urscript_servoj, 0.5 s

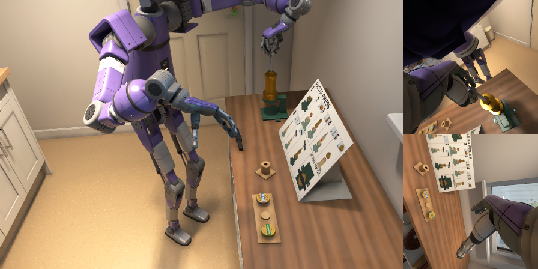R joints 43 54 -7 105 -122 70 129, 537 -369 371, 57 -40 -72, 57 82 0, 96, tips 15 -12 123, 21 106 124, 4 106 125, -13 107 122. L joints 106 54 -95 77 126 -110 -118, 401 297 335, 0 0 -100, 83 56 0, 17, tips 15 -30 124, 25 -62 125, 6 -62 125, -10 -43 56. Torso joints 531. Base. Camera 1013 -1019 1014, -49 62 -61, 82 56 -9
servoj([0.7491, 0.9474, -0.1279, 1.8380, -2.1294, 1.2301, 2.2486]) # right
rq_move(0) # right
set_thumb([0.015, -0.012, 0.123]) # right
set_index([0.021, 0.106, 0.124]) # right
set_middle([0.004, 0.106, 0.125]) # right
set_ring([-0.013, 0.107, 0.122]) # right
servoj([1.8420, 0.9410, -1.6613, 1.3366, 2.1984, -1.9143, -2.0528]) # left
rq_move(210) # left
set_thumb([0.015, -0.030, 0.124]) # left
set_index([0.025, -0.062, 0.125]) # left
set_middle([0.006, -0.062, 0.125]) # left
set_ring([-0.010, -0.043, 0.056]) # left
set_torso([0.531])
set_base([0.000, 0.000, 0.0000])

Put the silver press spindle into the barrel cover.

servoj([0.7488, 0.9484, -0.1269, 1.8421, -2.1299, 1.2316, 2.2513]) # right
servoj([1.8334, 0.9947, -1.6447, 1.3685, 2.2281, -1.8250, -1.8989]) # left
rq_move(194) # left
set_thumb([0.015, -0.026, 0.124]) # left
set_index([0.024, -0.064, 0.125]) # left
set_middle([0.006, -0.065, 0.125]) # left
